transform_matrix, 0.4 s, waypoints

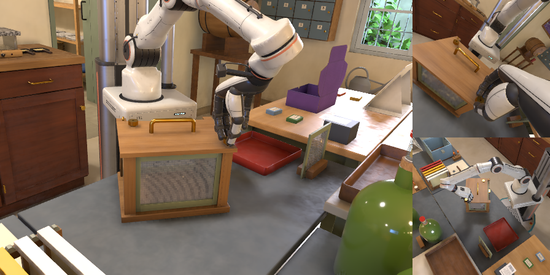R 616 36 950, -1 2 -100, -99 13 1, 18, tips 23 48 175, 30 86 176, 6 89 177, -18 86 173, -39 89 155. Base. Camera 1295 -445 1282, -79 48 -38, 49 87 8
matrix: -0.127 -0.992 -0.006 0.616 -0.992 0.127 0.025 0.036 -0.024 0.010 -1.000 0.950; gripper: 0.018; thumb: 0.023 0.048 0.175; index: 0.030 0.086 0.176; middle: 0.006 0.089 0.177; ring: -0.018 0.086 0.173; little: -0.039 0.089 0.155
base: 0.000 0.000 0.000

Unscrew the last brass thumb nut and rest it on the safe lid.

matrix: 0.643 -0.766 -0.018 0.617 -0.765 -0.643 0.013 0.039 -0.022 0.005 -1.000 0.949; gripper: 0.003; thumb: 0.023 0.061 0.171; index: 0.030 0.081 0.176; middle: 0.006 0.085 0.176; ring: -0.018 0.085 0.173; little: -0.039 0.087 0.155
